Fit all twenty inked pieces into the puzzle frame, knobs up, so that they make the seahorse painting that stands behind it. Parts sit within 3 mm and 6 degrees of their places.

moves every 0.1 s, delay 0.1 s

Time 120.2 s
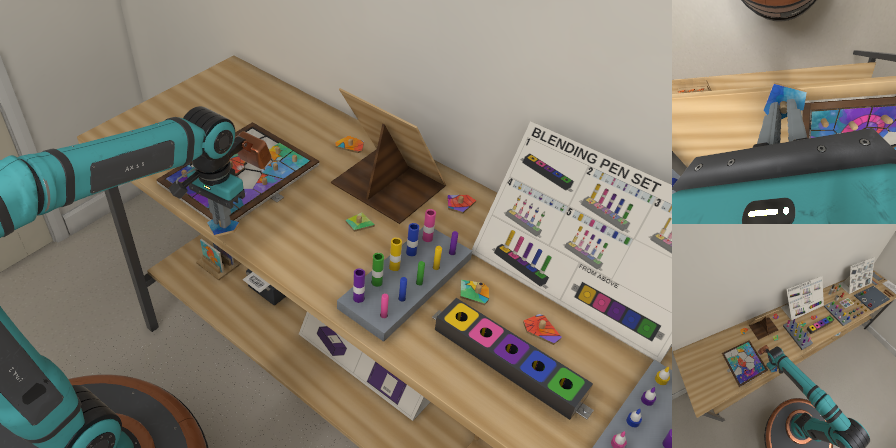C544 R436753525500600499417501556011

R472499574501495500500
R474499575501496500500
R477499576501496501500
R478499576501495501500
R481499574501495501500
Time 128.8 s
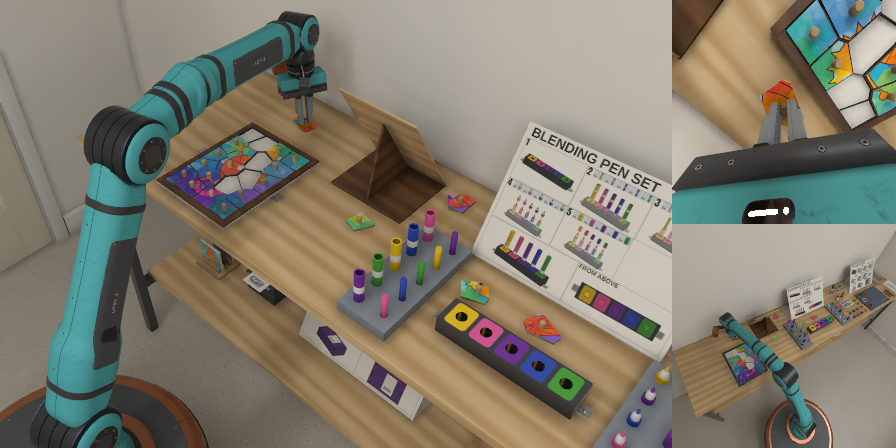C544 R476753611504599488404500471011

R454498462501548500500
R457499459500547501500
R461500458500546501500
R468504463500537501500
R476509471500526500500
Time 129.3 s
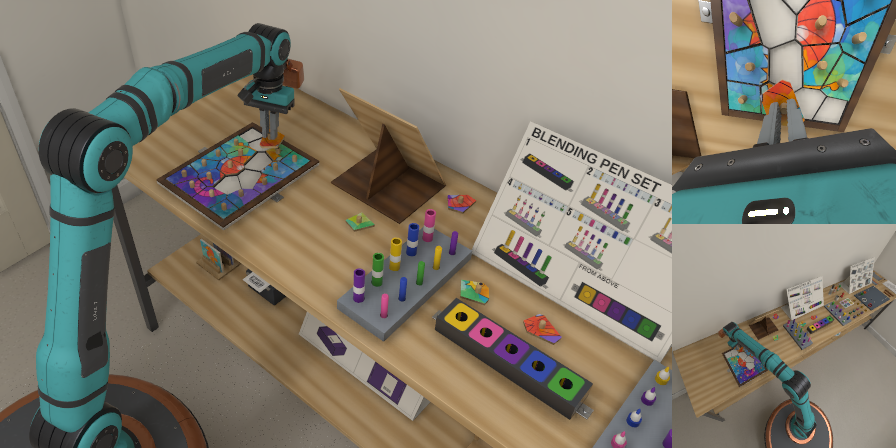C544 R456753596495599489409500542011

R486514483500513500500
R494516492
R498512497
hold
hold
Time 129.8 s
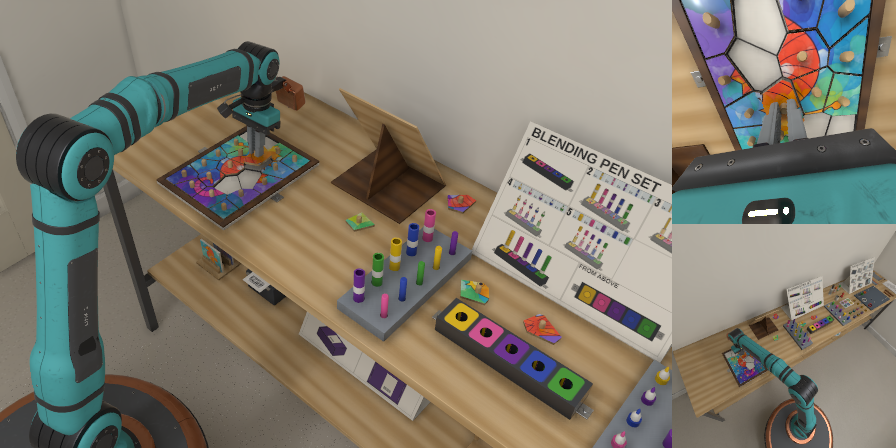C544 R449759588492599491422500562011

hold
hold
R500502500
R500506500
R500508499
R499507499
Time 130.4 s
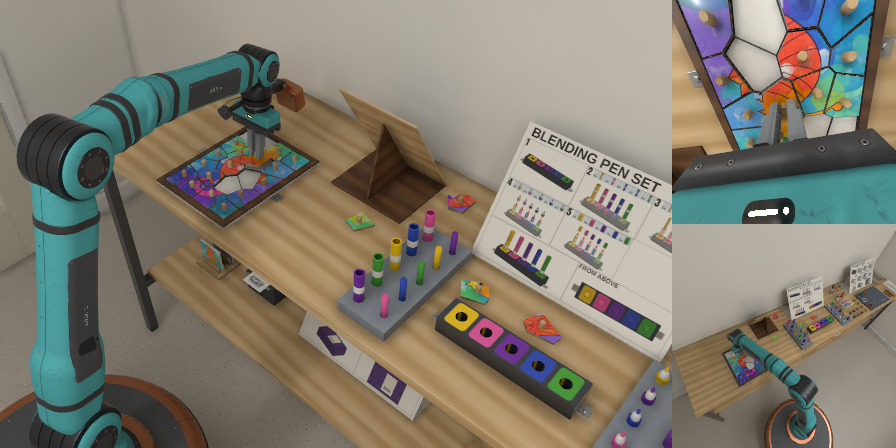C544 R449760588492599491422500562011

R499504498
R499502499500500500516
hold
hold
R500498499
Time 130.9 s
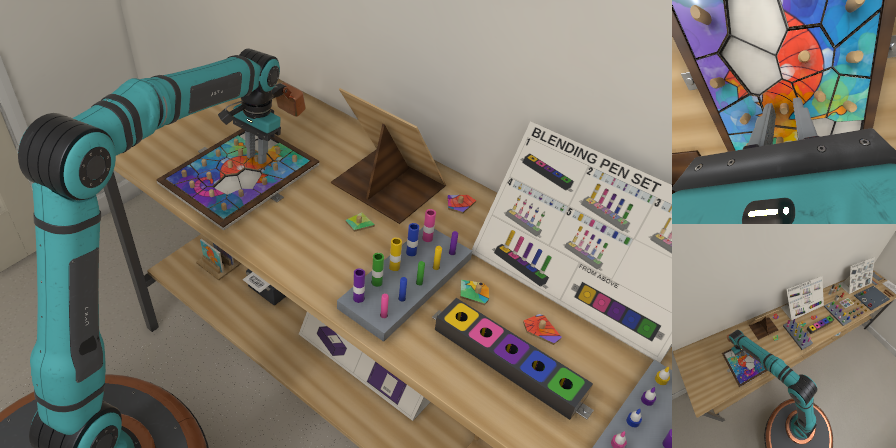C544 R449763588492599491422500562027

hold
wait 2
R499487499
R501474498
R506456493501494499500
R513447487501487499500
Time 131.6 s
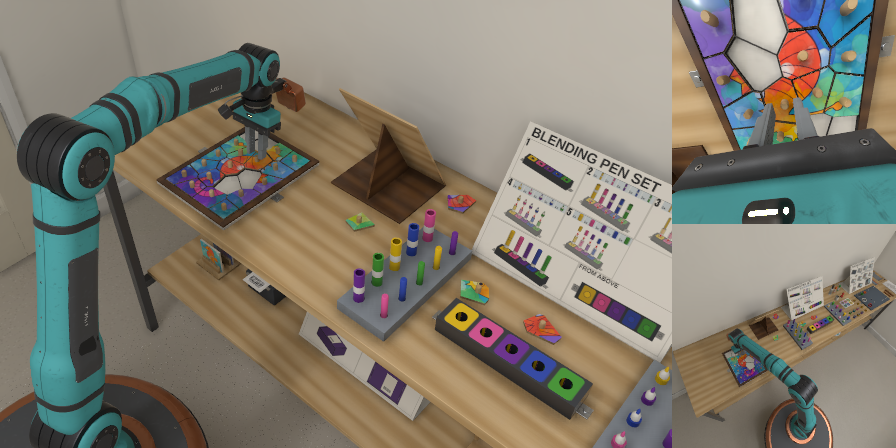C544 R450757588492599491422500562027

R525445478502473499500
R534451471503462499500
R543463464503455499500
R547472460504453499500
R550481458504452499500
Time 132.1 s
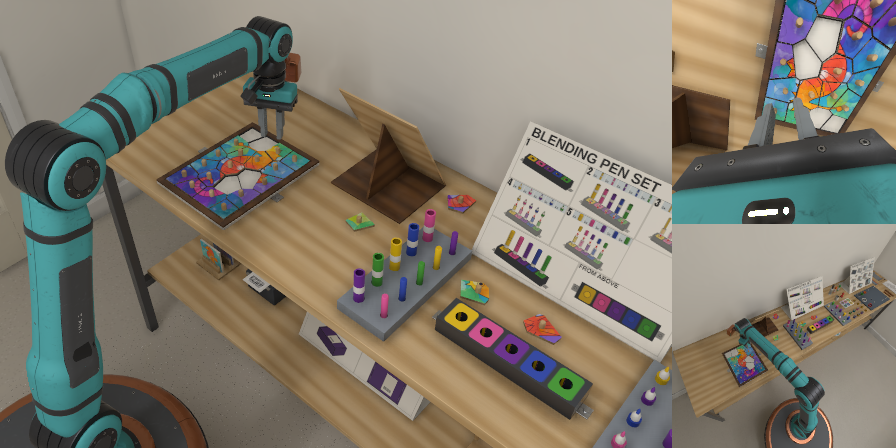C544 R463737577498600492402500517027

R551487457504452500500
R551492457503452500500
R551495456503453501500
R552497455503460501500
R554498453502469501500
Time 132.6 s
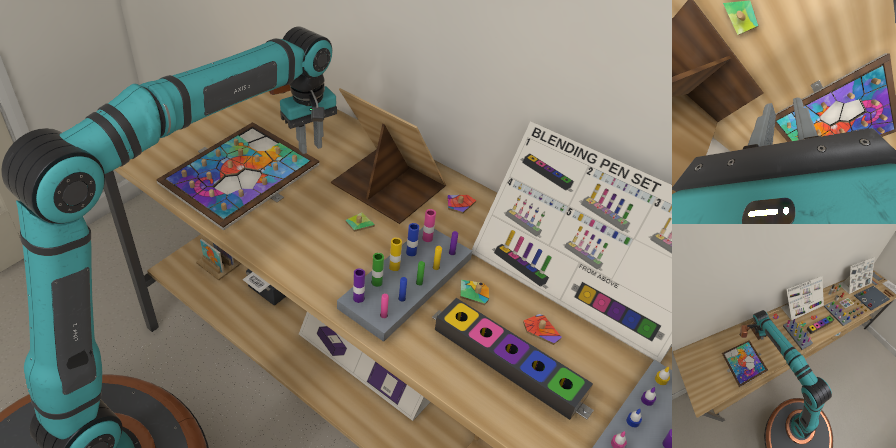C544 R486732558501600499416500446027

R557499451501481501500
R558499449
R559499449
R559498448
R559499448499501499500
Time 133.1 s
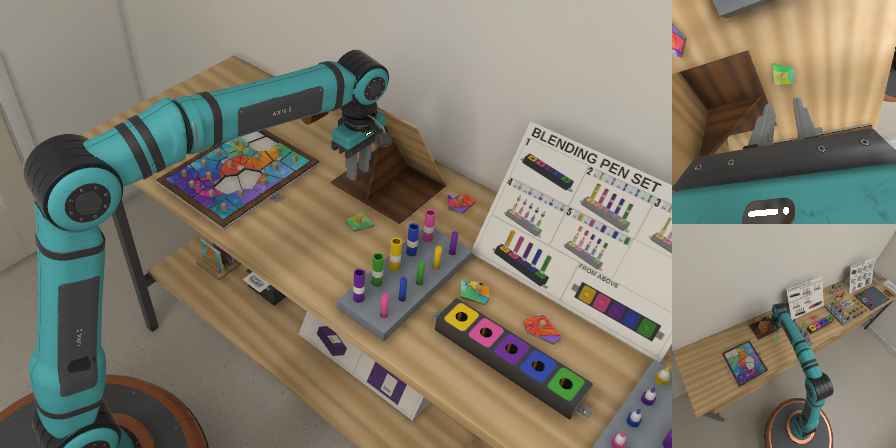C544 R512732536499600501430500429027

R560499448
R559499449
R560499449
R559499449
R560499448
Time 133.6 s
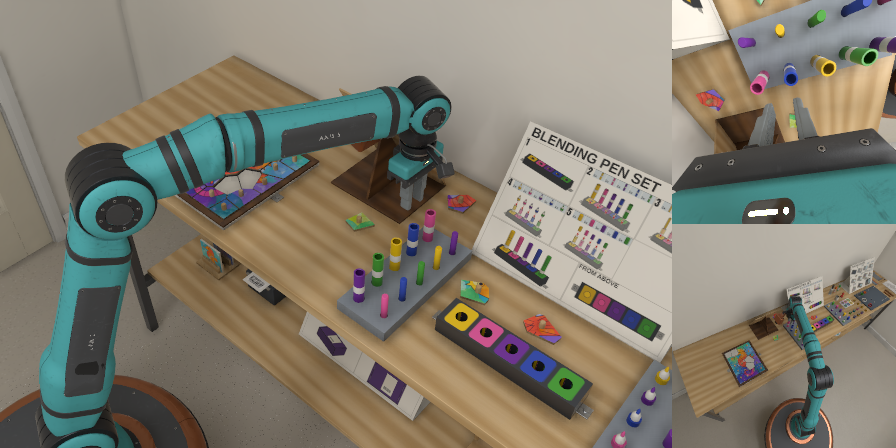C544 R538732513500600501430500429027

R560499449
R560499449
R559499449
R559500449
R559502449
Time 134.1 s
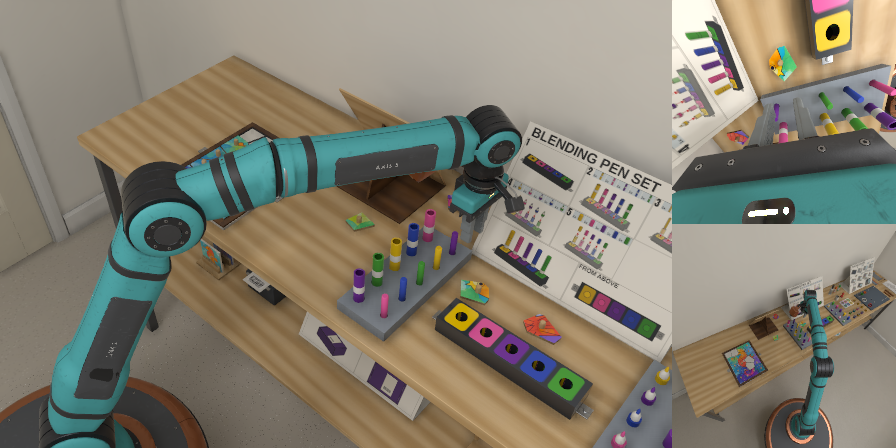C544 R565732490500600501430500429027

R558507450
R556516451
R552526455
R542538464
R529544475
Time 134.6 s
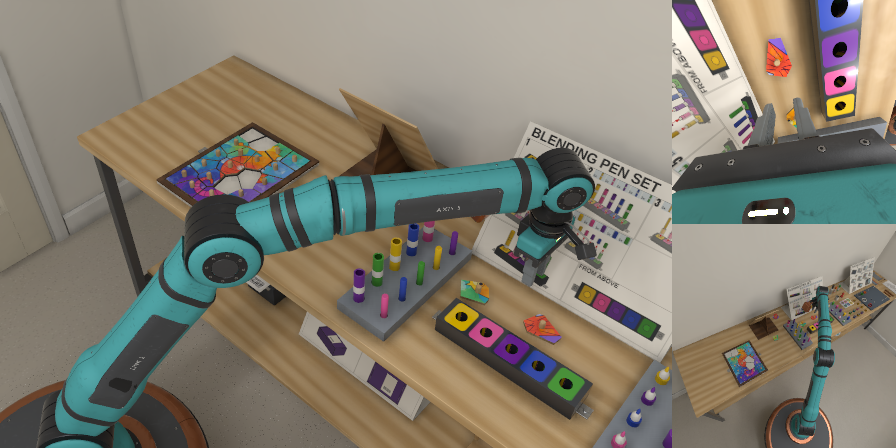C544 R590739467500600501430500429027

R515541487
R505532495
R500518500
hold
hold
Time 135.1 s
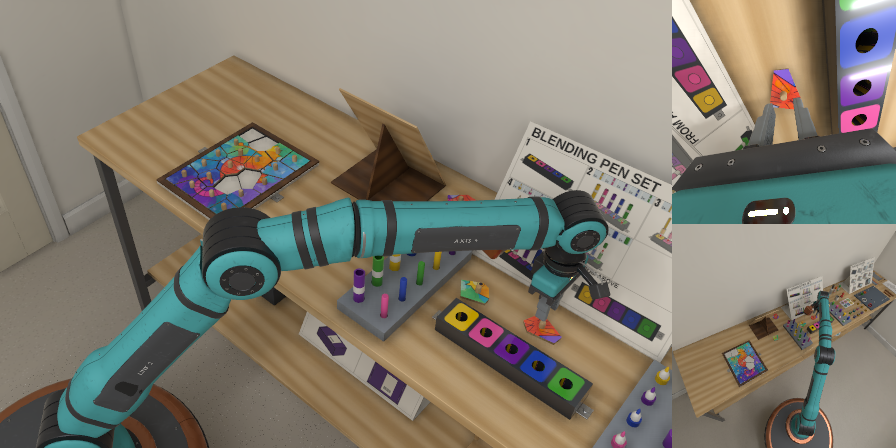C544 R596755462500600500430500429027

hold
hold
hold
R499499502
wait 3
R498498500
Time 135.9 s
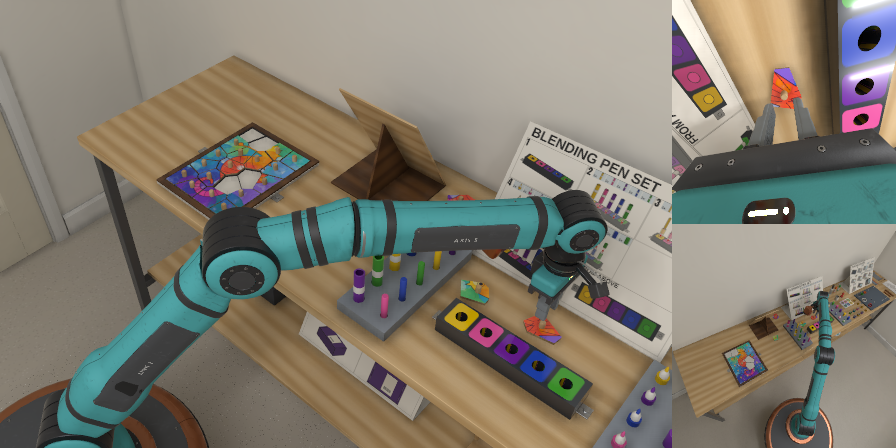C544 R596755463500600500430500429027

hold
R499499500
R499508500
R500517500
R499523500
R499521500
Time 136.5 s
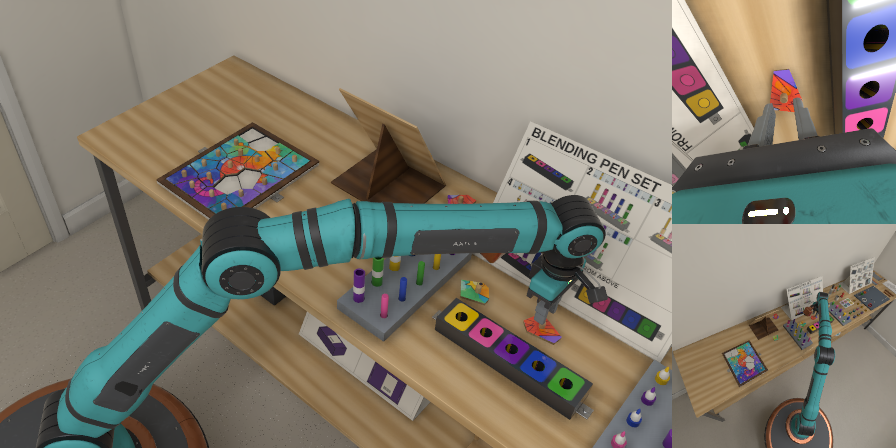C544 R596757463500600500429500429027

R499515500
R499508500
R499503500
hold
hold
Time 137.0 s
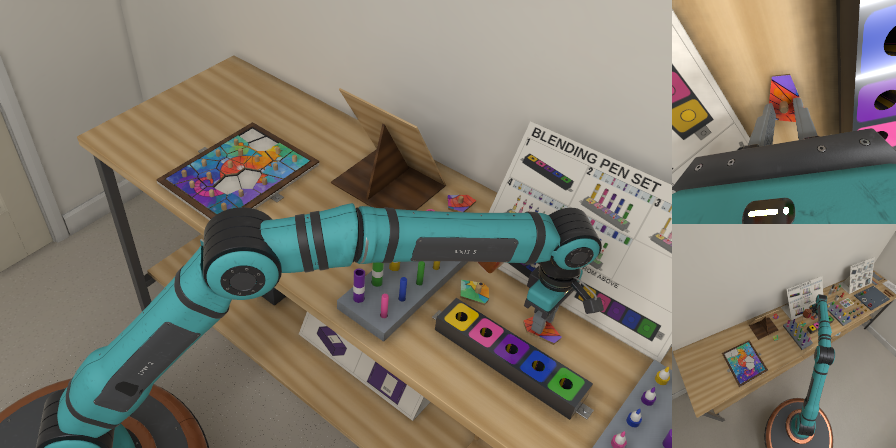C544 R596765463500600500429500429027

R499498501500500500473
hold
hold
R499499500
hold
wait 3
